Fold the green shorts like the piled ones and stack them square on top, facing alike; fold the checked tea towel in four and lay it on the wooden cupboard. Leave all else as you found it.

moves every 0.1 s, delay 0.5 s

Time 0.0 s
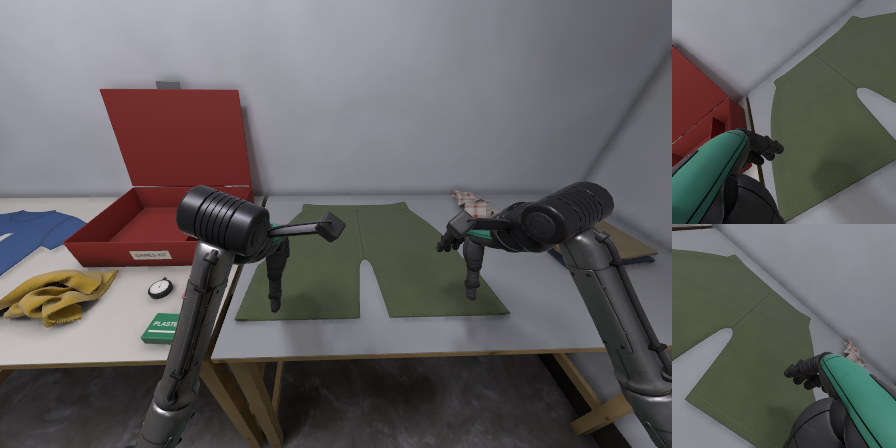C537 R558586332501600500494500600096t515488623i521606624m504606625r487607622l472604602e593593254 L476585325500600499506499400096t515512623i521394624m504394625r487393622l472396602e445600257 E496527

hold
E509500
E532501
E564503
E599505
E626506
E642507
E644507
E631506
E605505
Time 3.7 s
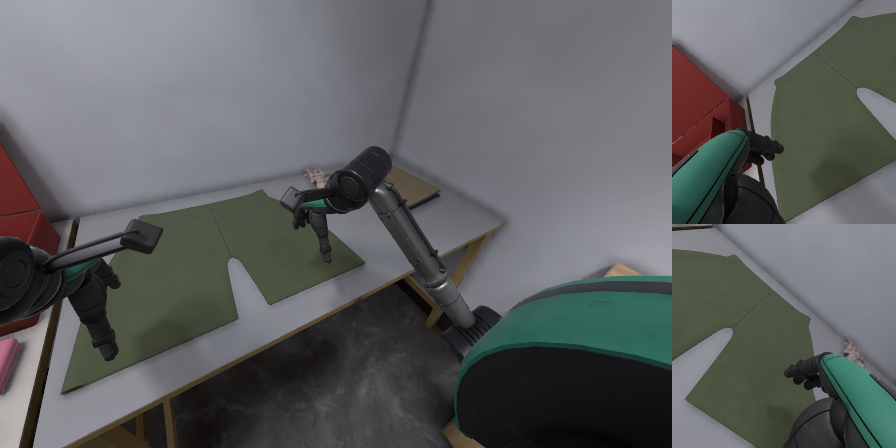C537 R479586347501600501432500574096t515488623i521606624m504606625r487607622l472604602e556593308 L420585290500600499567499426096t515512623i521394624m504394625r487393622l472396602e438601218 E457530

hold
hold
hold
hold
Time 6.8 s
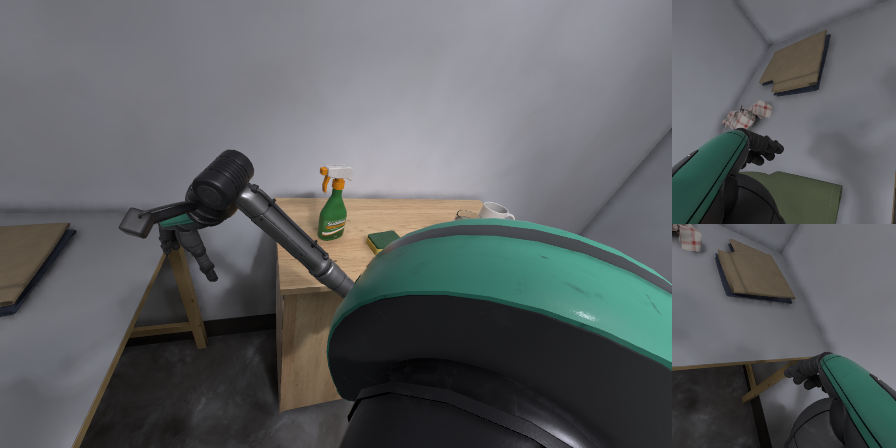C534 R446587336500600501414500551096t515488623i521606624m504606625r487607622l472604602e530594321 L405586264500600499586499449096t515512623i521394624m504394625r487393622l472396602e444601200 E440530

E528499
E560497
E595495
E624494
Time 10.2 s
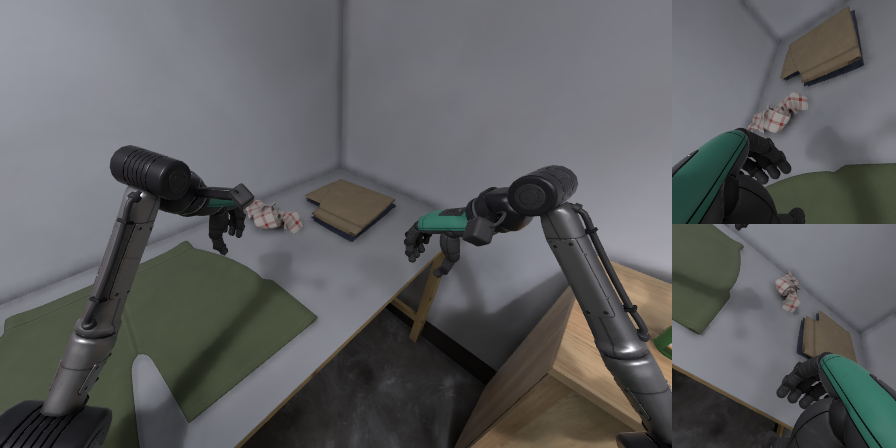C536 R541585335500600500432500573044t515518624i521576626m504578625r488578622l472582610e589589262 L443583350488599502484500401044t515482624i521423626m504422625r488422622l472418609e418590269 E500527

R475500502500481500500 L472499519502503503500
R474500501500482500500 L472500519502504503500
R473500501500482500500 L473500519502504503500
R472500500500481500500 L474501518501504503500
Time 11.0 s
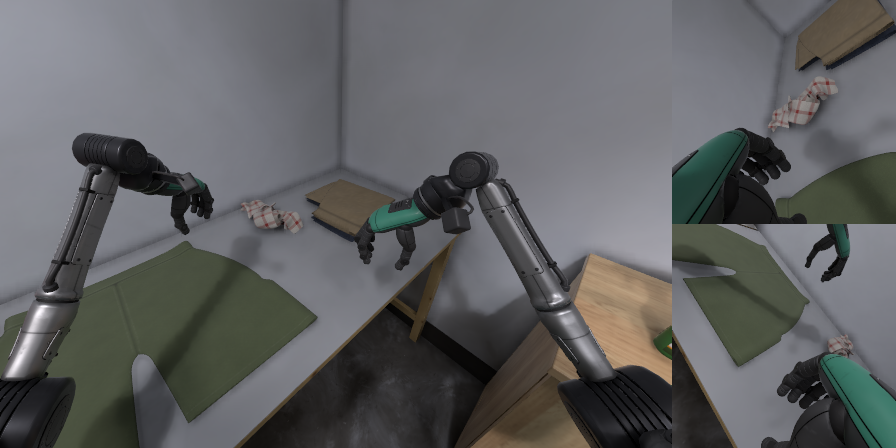C536 R520585337500600500404500528046t515517624i521577626m504578625r488578622l472580609e578584275 L419583366480598506473500404046t515484624i521423626m504423625r488422622l473420609e410581273 E500527

R469501497500481500500e488482515 L476502518501504503500
R469502497500481500500e491478516 L476502517502504504500
R469502497500482500500e490476515 L477502517502503504500
R469502496500482500500e486475515 L479503517502503503500
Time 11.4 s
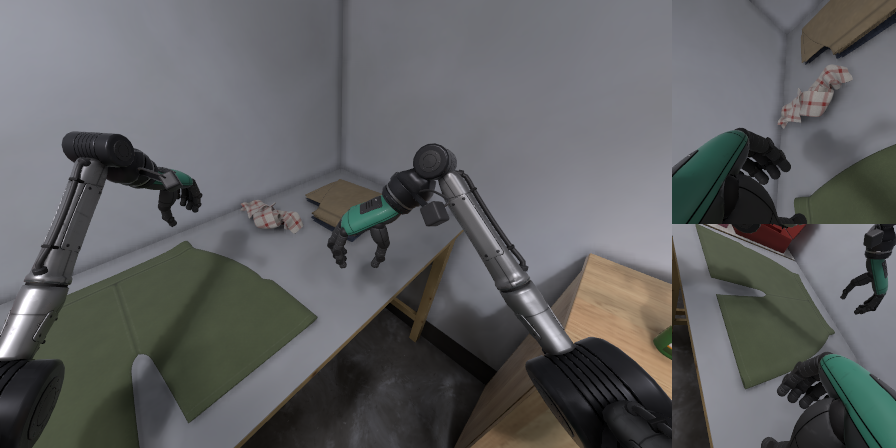C536 R508586337500600500400500501046t515517624i521577626m504578625r488578622l472580609e570580281 L409584374476597508468500405046t515484624i521423626m504423625r488422622l473420609e408576275 E500527

R471501496501483501500e484477513 L481502516502503502500
R474502496501485501500e483480511 L483503514502503502500
R478501497500488500500e484483508 L487502511501503503500
R483501498500491500500e486488505 L490501508
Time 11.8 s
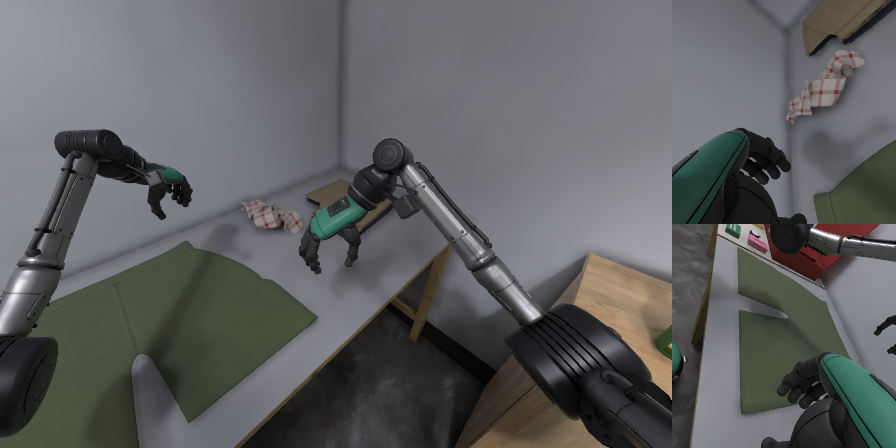C536 R495586336501600499403500474046t515516624i521577626m504578625r488578622l472580609e565572287 L399585381472595511463499407046t515484624i521423626m504423625r488422622l473420609e408570279 E500527

R491500499 L495500505501501501500
L498499502
hold
hold
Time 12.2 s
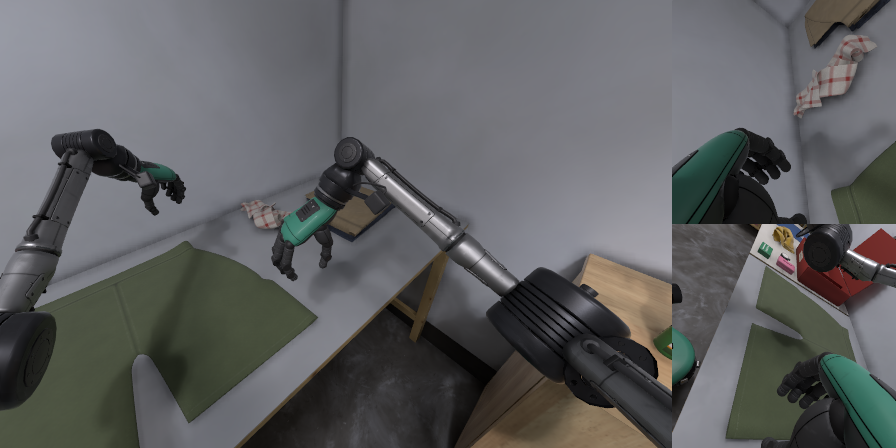C536 R484587334500600500412500453046t515517624i521577626m504578625r488578622l472580609e558563292 L392586387470594513459500409046t515484624i521423626m504423625r488422622l473420609e408565282 E500527

hold
hold
R500502500 L500503500
R500509500e496516500 L500510500499500500500e499510501
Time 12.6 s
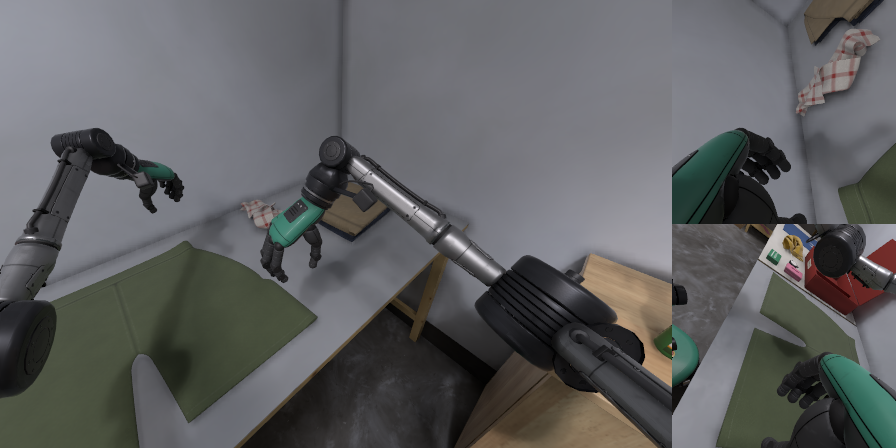C536 R482587334500600500413500450046t515516624i521577626m504578625r488578622l472580609e556561293 L390586389469594514458500409046t515484624i521423626m504423625r488422622l473420609e409563283 E500527

R500519500499499500500e494531501 L500520500e498522503
R499528500e494541503 L500529501e497533503
R499530501e497540503 L500531502e496536502
R500527500e498538503 L500528500e496534502
R500522499e499534504 L500522499e496531503
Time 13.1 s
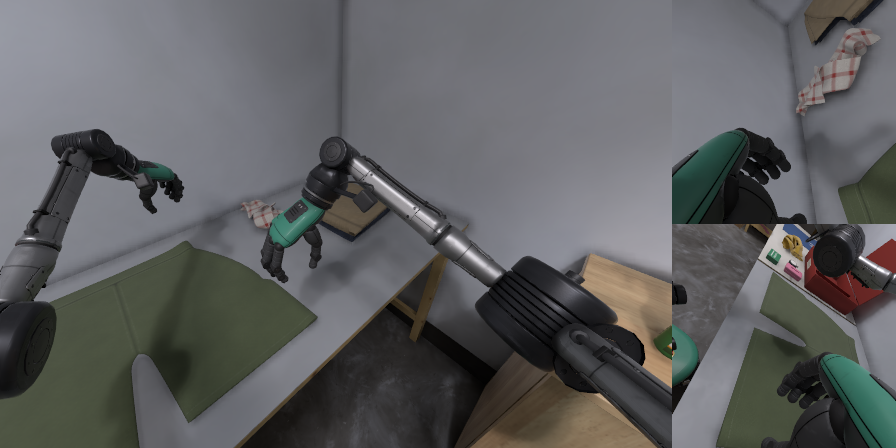C537 R482588334500600500413500450046t515516624i521577626m504578625r488578622l472580609e555561292 L390587388469594514458500409046t515484624i521423626m504423625r488422622l473420609e408562283 E500527

R500518499500500500500e499530506 L500517499500500500500e495528503
R500519499e500530506 L500518499e495529503
R499519500e499531506 L500519500e495529503
R499518499e499532507 L500518500e494529503
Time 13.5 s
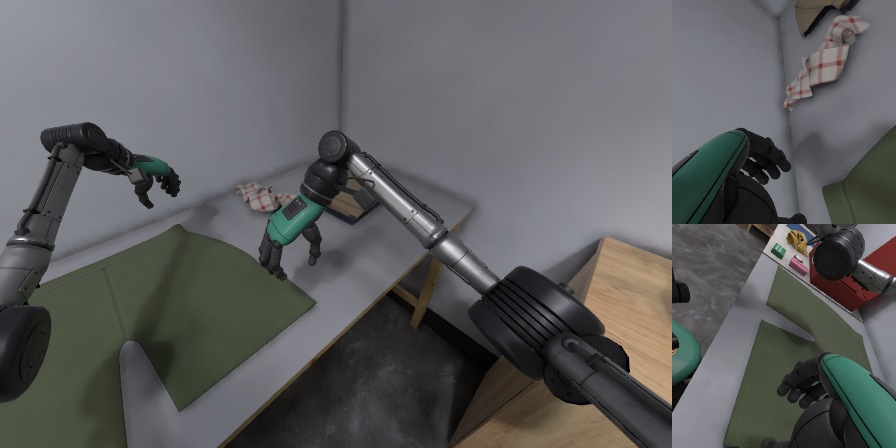C540 R482588328500600499414500450046t515516624i521577626m504578625r488578622l472580609e554567287 L390588383469594513458499409046t515484624i521423626m504423625r488422622l473420609e407566278 E500527

R500513499e499531508 L500512499e493528504
R500505499501500500500e498522507 L500503498501500500500e494520504
R500498499 L501497499
L500495499
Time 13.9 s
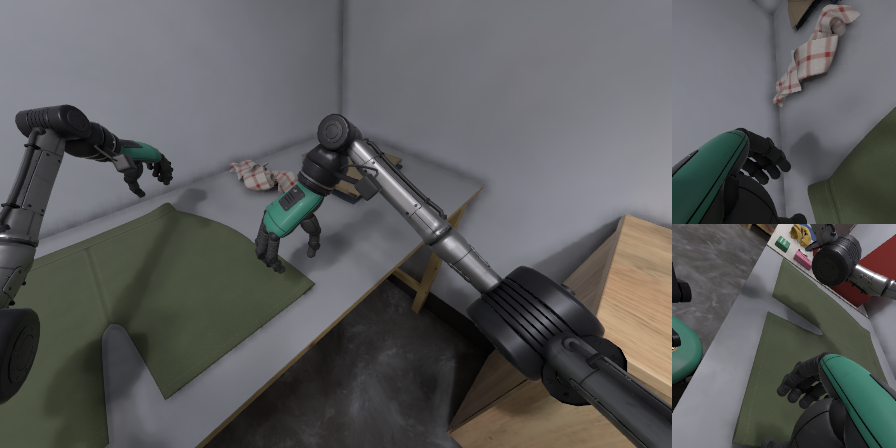C543 R482585323500600499413500450046t515516624i521577626m504578625r488578622l472580609e554568284 L390585378469594513458499409046t515484624i521423626m504423625r488422622l473420609e405566274 E500527

hold
hold
R500504501 L500504501
R499509501e505501500 L497510502
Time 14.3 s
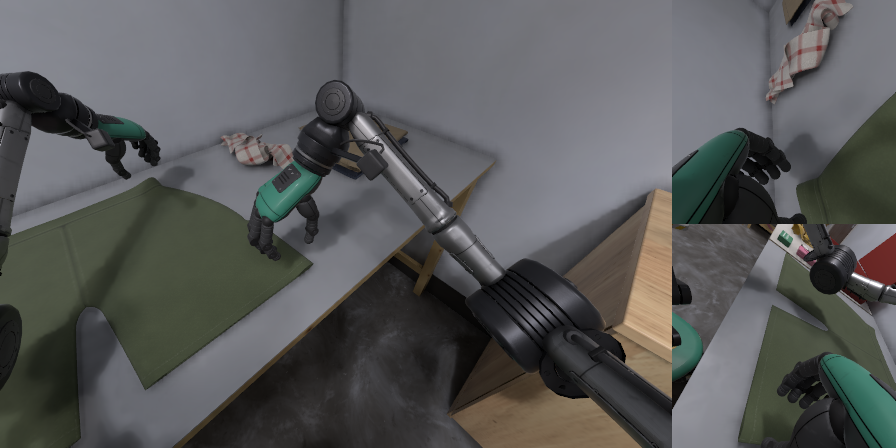C545 R482578318500600500413500450046t515516624i521577626m504578625r488578622l472580609e553568282 L390577372469594514458500409046t515484624i521423626m504423625r488422622l473420609e403565270 E500527

R499515500e509500501 L494516503
R499519500e512499501 L493521503
R499519500e511498500 L493521504
R499519500e511498500 L492521504
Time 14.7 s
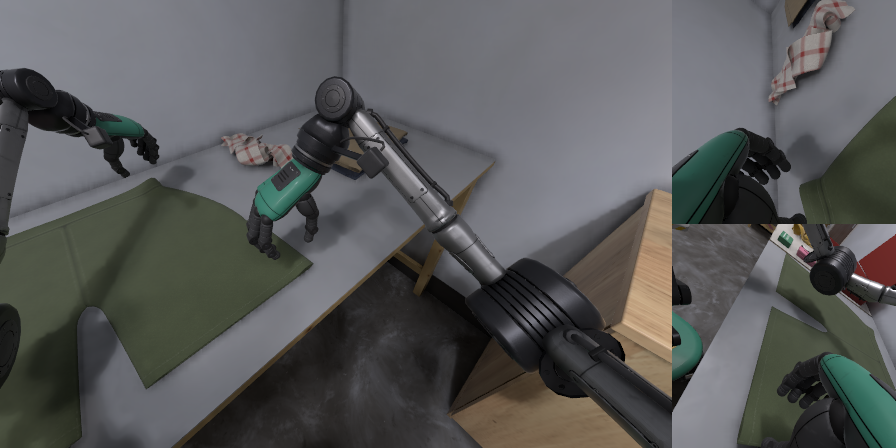C545 R482579318500600500413500450046t515516624i521577626m504578625r488578622l472580609e553568282 L390578373469594514458500409046t515484624i521423626m504423625r488422622l473420609e403565270 E500527

R499518499e510498501 L492519504
R499512499e506499501 L495513502
hold
hold
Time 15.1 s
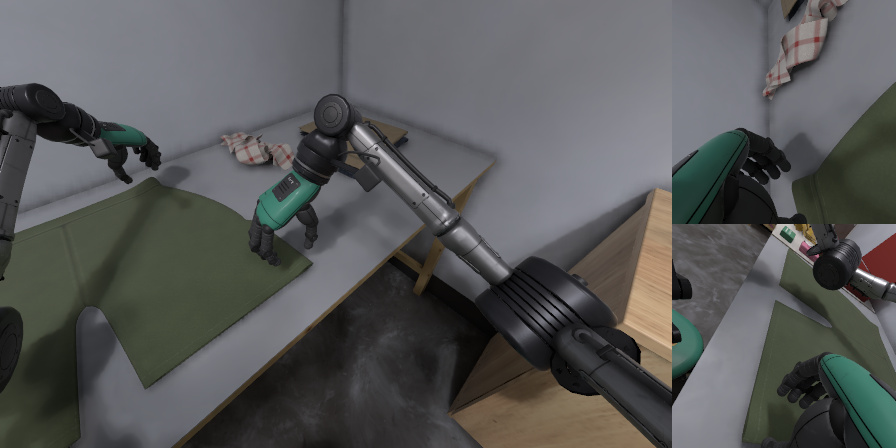C545 R481586318500600500414500450046t515516624i521577626m504578625r488578622l472580609e557567283 L387586375469594514458500409046t515484624i521423626m504423625r488422622l473420609e403567270 E500527

hold
hold
R500502500 L500502500
R500503500 L500503500
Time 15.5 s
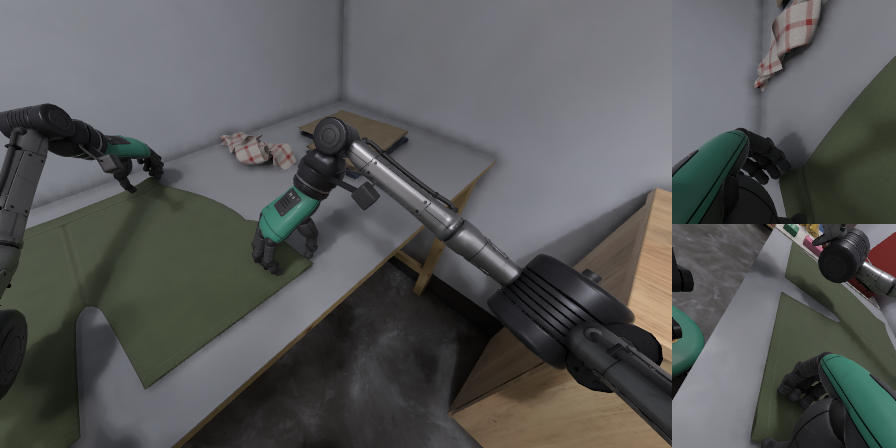C545 R480590318500600500414500450046t515516624i521577626m504578625r488578622l472580609e560567283 L385590375469594514458500409046t515484624i521423626m504423625r488422622l473420609e404567270 E500527

R500504500 L499503500
R500504500 L499503500
L499504501
Ri500501500 L499504501
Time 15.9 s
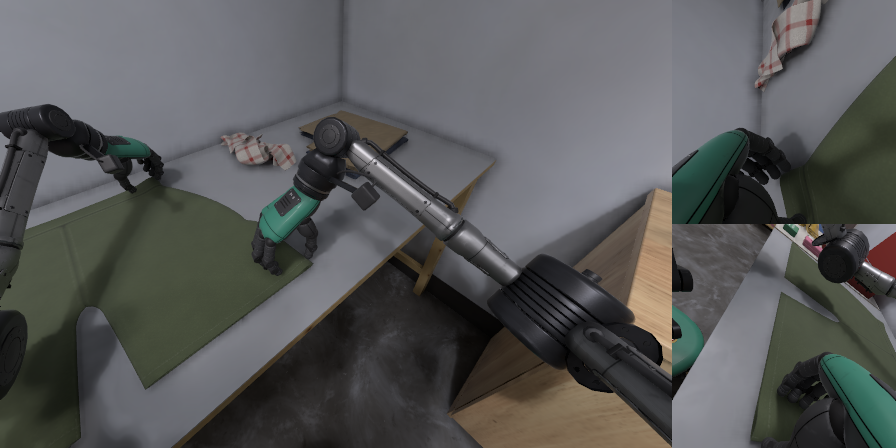C545 R480590318500600500414500450046t515516624i521577626m504578625r488578622l472580609e560567283 L385591375469594514458500409046t515484624i521423626m504423625r488422622l473420609e404567270 E500527

L499503501
Ri500502500 L499503501
L498504501
L498504501
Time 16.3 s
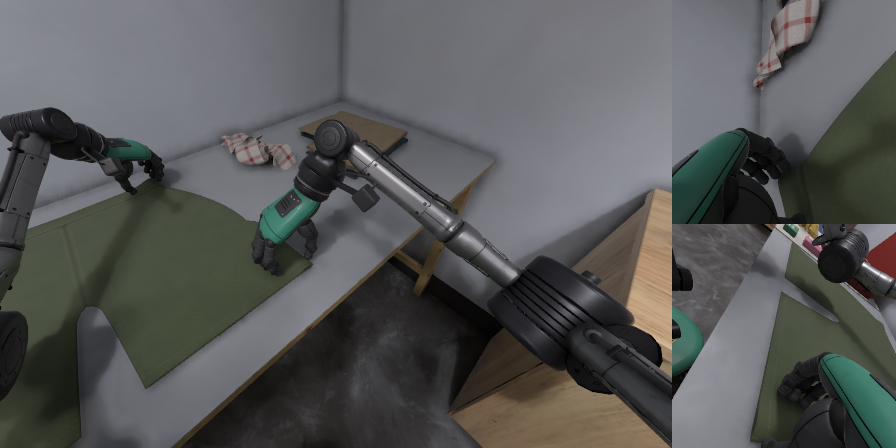C545 R480591318499600500414499450045t515516624i521576625m504577625r488578622l472580609e560567283 L385592376469594514458500409046t515484624i521423626m504423625r488422622l473420609e404567270 E500527

Ri500502500 L499503501
L499504500
Ri500502500m500500501
L498504500
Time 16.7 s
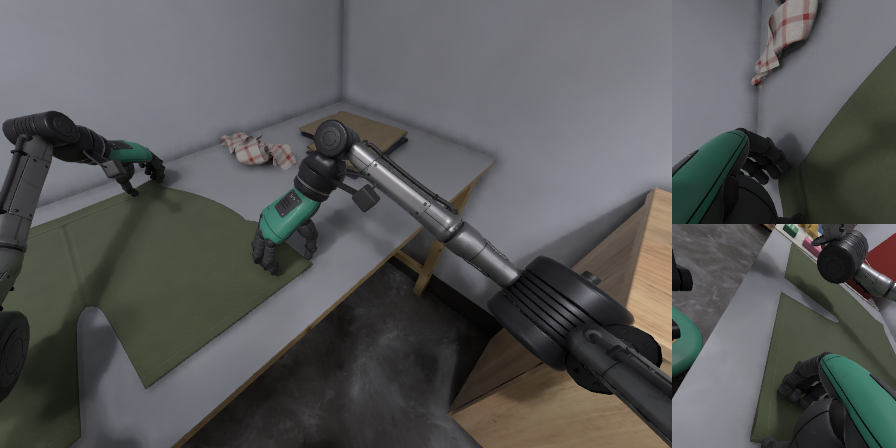C545 R480591318499600500414499450045t515516624i521576625m504577625r488578622l472580609e560567283 L384593376469594514458500409046t515484624i521423626m504423625r488422622l473420609e404568270 E500527

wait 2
Rt500501500r500496500l500496500 Lt500499500i500501500r500504500l500504500
Rt500511499i500495500m500497500r500494500l500494500 Lt500489499i500506499m500503500r500506500l500507500
Rt501521496i500490499m500495499 Lt501479496i500511498m500505499
Rt502525494i500486498m500492499r500497500l500497500 Lt502474494i500514498m500507499r500503500
Rt502522493i500485497m500491498r500496500l500496500 L499504501t503472491i500516497m500509498r500504500l500503500
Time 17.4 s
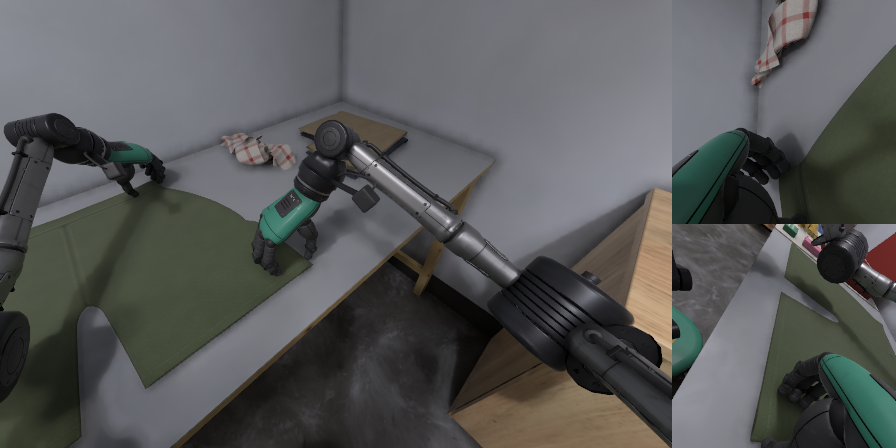C545 R480591318499600500414499450046t515516624i521577625m504577625r488578622l472580609e559567283 L384594376469594515458501409046t515484624i521423625m504423625r488422622l473420609e404568270 E500527

Rt501509497i500490498m500493499r500495500l500494500 L500504501t501486496i500510498m500507499r500506500l500505500
R501503500t499498502i500497500m500496500r500494500l500493500 Lt500499501i500505500m500505500r500507500l500507500
R501503500t499491504i500501501m500497501r500494500l500494500 Lt499506503i500501501r500506500l500506500
Rt499490504i500503501m500498501 L499504499t499507503m500501501r500505500l500505500
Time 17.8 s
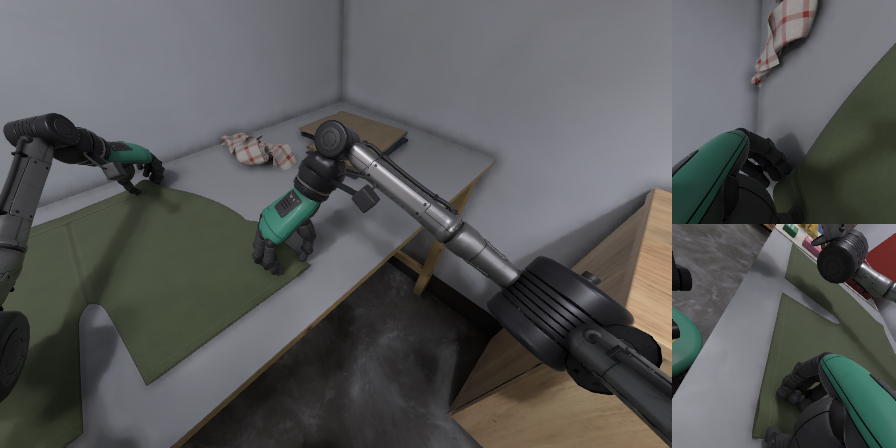C545 R480591318499600500414499450021t516536621i521570624m504572624r488572622l472574609e560567283 L384594376469594515458500409023t516467622i521432624m504428624r488428622l472426609e404568270 E500527

Rt499492503i500503501r500497500l500497500 Lt499506503i500500501r500504500l500504500
Rt499493503m500499501r500498500 L499505500t499506502i500499501
Rt500495502i500503501 Lr500502500l500502500
Rt500495501 Lt499504501r500501500l500501500
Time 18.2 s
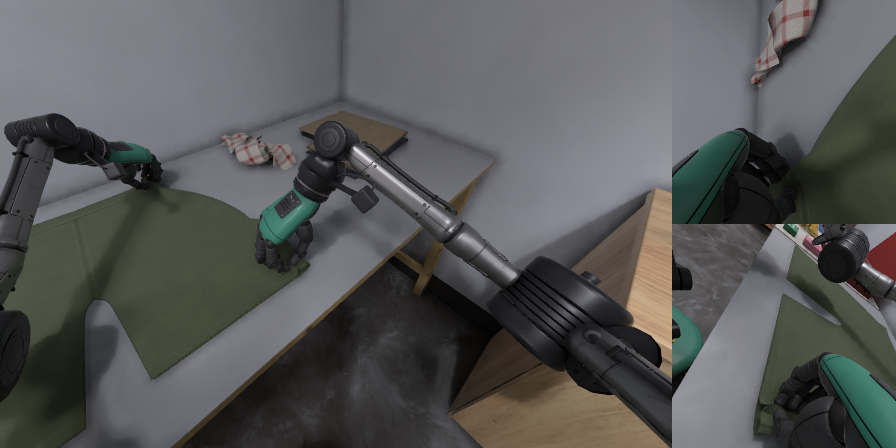C545 R480591318499600500414499450007t516541620i521561623m504567624r488565622l472567610e560567283 L384594376469594515458501409007t517459620i521438624m504435624r488435622l472433610e404567270 E500527

Rt500493501i500504501m500501501r500504500l500504500 Lt499506502i500495501m500498501r500496500l500496500
Rt500491501i500505501m500503500r500507500l500507500 Lt500509502i501493501m500496501r500491500l500492500
Rt500492501i500505501m500503501r500508500l500508500 Lt500509501i501492501m500495500r500491500l500491500
Rt500492501i500506501m500503501 Lt500509501i501491501m500497500
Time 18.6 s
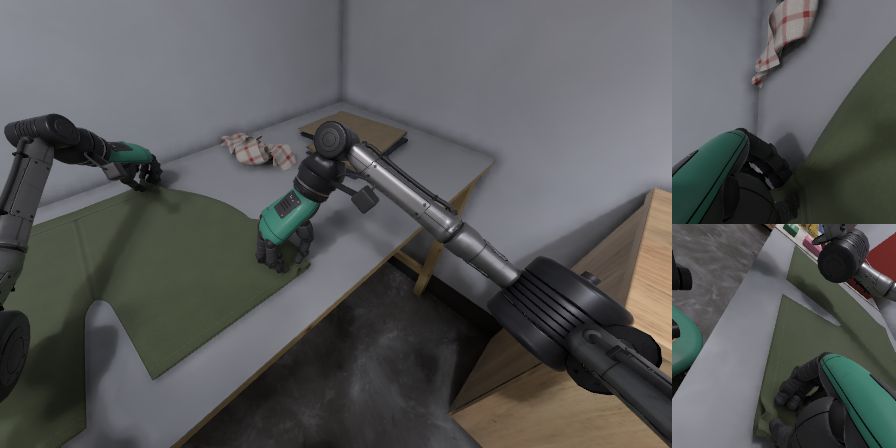C545 R480591318499600500414499450016t515534623i521564624m504566624r488562622l472564609e559567283 L384594377469594515458501409013t516466623i520439624m504435625r488440622l472438609e404568270 E500527

Rt500492501m501503501r500502500 Lt501508501i500492502
Rt500492501i501506501m501504501 Lt501508501i500492502
Rt500493502i501506502 L500505500i500492502
R500503500t500501501i500502501m500501501r500495500l500495500 Lt501498500i500498501m500501500r500505500l500505500
Rt501513498i500496499m500497500r500494500l500494500 Lt501488498i500503499m500503499r500506500l500506500
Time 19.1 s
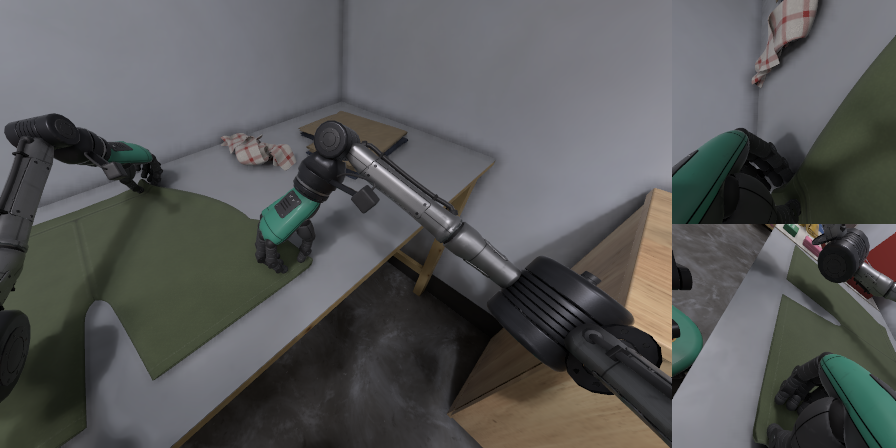C545 R480591318499600500414499450023t515529623i521566624m504568624r488569622l472571610e559567283 L384594376469594515458501409023t515471624i521436624m504431625r488431622l472429610e404567270 E500527

R500504500t502523493i500489497m500493499r500494500l501494500 Lt502479495i500508498m500505498
Rt502522493m500493498l501496500 Lt502478493i500511497m500505498
Rt502517493i499490497m500493498r500497500l500497500 Lt503476490i500515496m500507498r500502500l500502500
Rt501508497r500497500l500497500 Lt502485494r500502500
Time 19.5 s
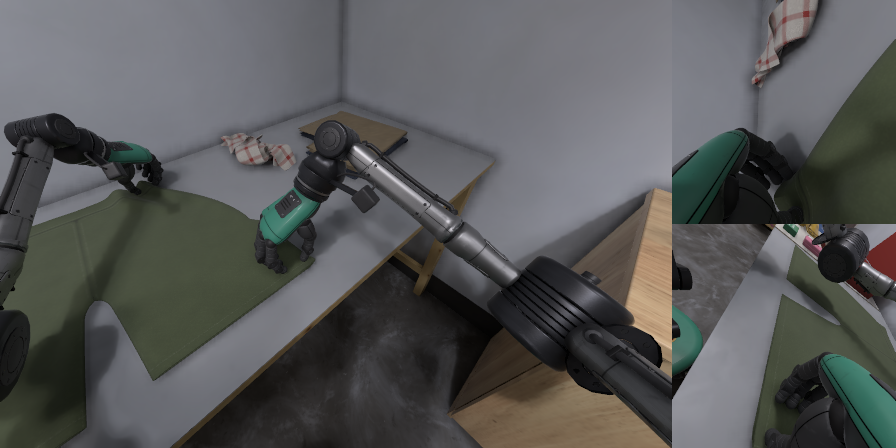C545 R480591319499600500413499450028t515525624i521567625m504570625r488570622l472572610e559567283 L384594376469594515458501409031t515477624i520432625m504430625r488430622l472428610e404568270 E500527

Rt500504499i500495499m500496500r500497500 L499505499t501490496i500510497r500503500l500503500
R501503501t500501501i500496500m500498501r500497500l500498500 Lt501493498i500509498m500503500r500503500
R501504501t500497502i500498501l500498500 Lt500498500i500507499m500502501l501503500
Rt500496502i500499500r500497500l500497500 Lt500502501i500505499m500501500r500502500
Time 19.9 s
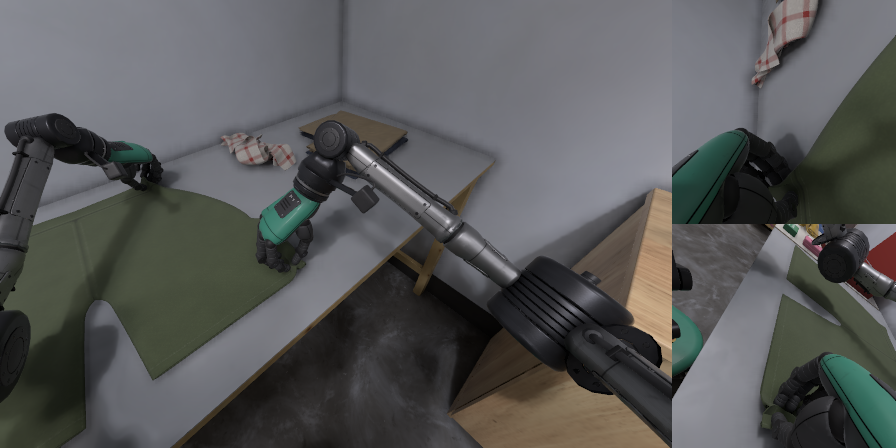C545 R480591318499600500414499450002t517544619i521559623m504564623r488563622l473565610e560567283 L384594376469594515458501409005t516457619i520438623m504436623r488436622l472434610e404568270 E500527

Ri500499500r500497500l500497500 Lt500498500i500507499m500503500r500502500l500502500
R501504501t499496501 Lt500498500l500502500
Rt500503499i500497499m500497500 Lt501489496i500511497m500504499
Rt501512495i500492497m500495499 Lt502481492i500515495m500507498r500502500l500502500
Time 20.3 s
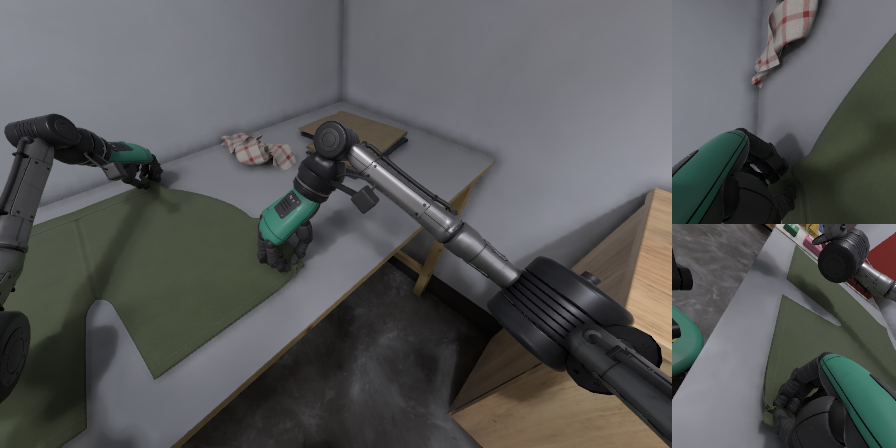C545 R480591318499600500414499450002t516544620i521559624m504562624r488560622l472562610e559567283 L384594376469594515458501409003t517456620i520438624m504438624r488439622l472437610e404568270 E500527

Rt503524489i500487495m500492498 Lt503473485i500520492m501509496
Rt504530483i499482493m500490497 Lt503473485i500521492m501509496r500502500
Rt504529482i499482492m501490496r500499500l500499500 Lt504471482i499523490m501510495l500501500
Rt505530482i499480492m501490496r500498500l500498500 L499506499t504470482i499524490m500511495r500501500l500501500
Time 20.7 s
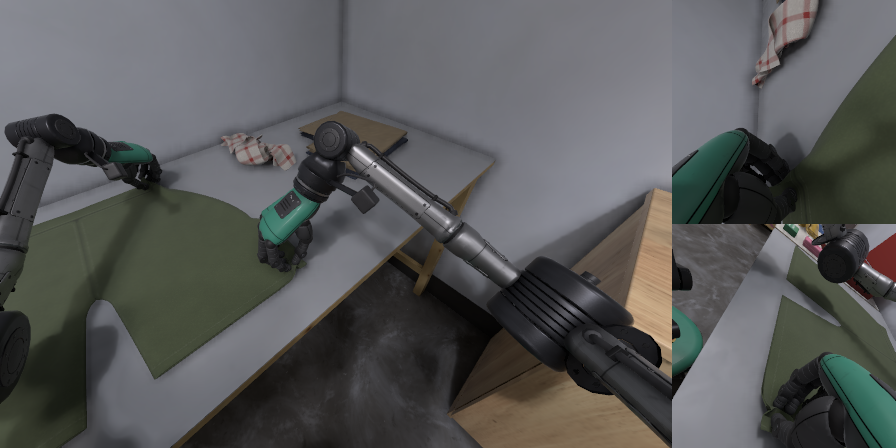C545 R480591318499600500414499450005t516540622i521558624m504561624r488557622l472559610e559567283 L384594377469594515458501409003t516457621i520439625m504439625r488442622l472440610e404568270 E500527

Ri498480491m501489496r500497500l500498500 Lr500501500l500501500
Rt505529482l500498500
Rt504530481i495480491m500488495r500498499l500498500 Li504525490m501511496r500501500l500501500
Rt503531481i491483492 L499504501t504470482r500501500
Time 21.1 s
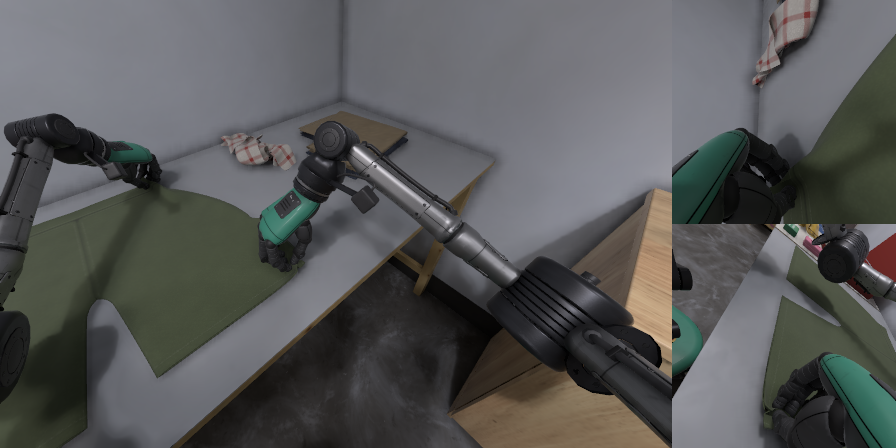C545 R480591318499600500414499450000t516544621i521557624m504558624r488557622l472559610e559567283 L384594376469594515458501409001t516455621i518438625m505440624r488444622l472442610e404568270 E500527

R501504500i493481491r500498500l500498500 Li502526489r500501500l500501500
Ri498479490m500488495 Lt501469481m500511495r500502500l500502500
Ri498478490 Lt501469481i497526489
Lm501511495
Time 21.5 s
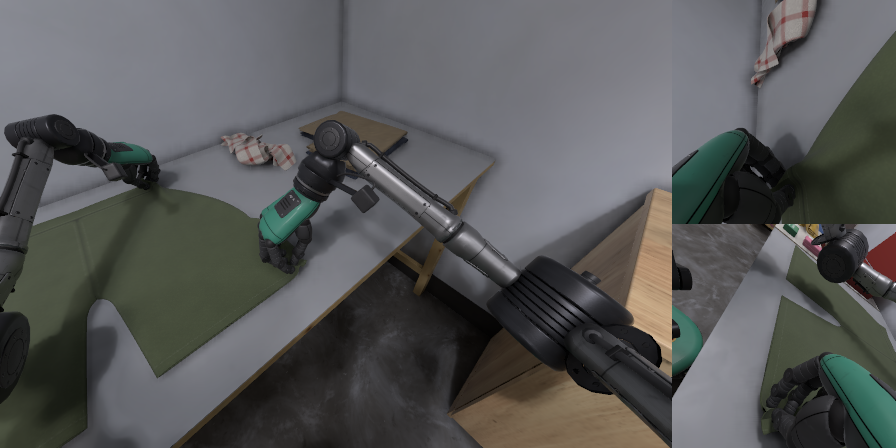C545 R480591318499600500414499450000t517546620i526555624m505558624r488554622l472556610e559567283 L384594376469594515458501409000t517454621i518438625m504441624r488445622l472443610e404568270 E500527

L500507500i498527489
hold
Rt507530482 L500508500m500511494
Lt501468480i499527488r500501500l500501500
